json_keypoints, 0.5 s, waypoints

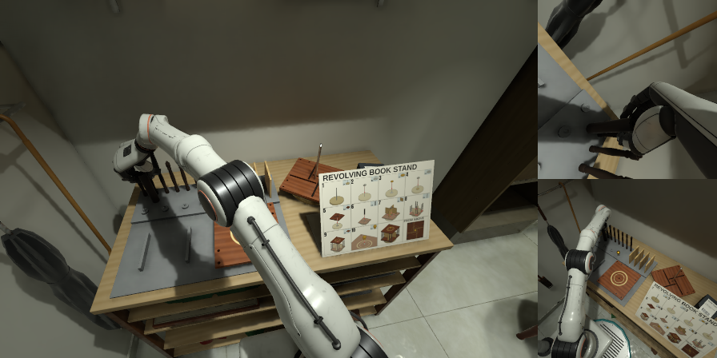R 769 491 975, 42 0 -91, 0 100 0, 18, tips 21 44 176, 33 91 178, 9 75 178, -14 57 94, -30 56 85. Base. Camera 24 142 1567, 72 -14 -67, -19 -98 0
{"arm": {"points": [718.0, 491.4, 1083.6, 768.7, 472.1, 974.9, 768.7, 509.8, 974.8], "thumb": [21.2, 44.2, 176.2], "index": [33.4, 91.3, 178.2], "middle": [9.1, 75.0, 178.2], "ring": [-13.9, 57.0, 93.5], "little": [-30.4, 55.7, 84.6]}, "base": [0.0, 0.0, 0.000]}

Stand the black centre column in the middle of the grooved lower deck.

{"arm": {"points": [718.3, 492.5, 1099.5, 768.8, 481.2, 990.7, 768.7, 501.7, 990.5], "thumb": [22.3, 57.9, 172.9], "index": [32.6, 84.1, 176.8], "middle": [8.5, 71.1, 175.1], "ring": [-13.8, 57.3, 86.3], "little": [-28.9, 57.0, 78.0]}, "base": [-0.2, 0.0, 0.000]}
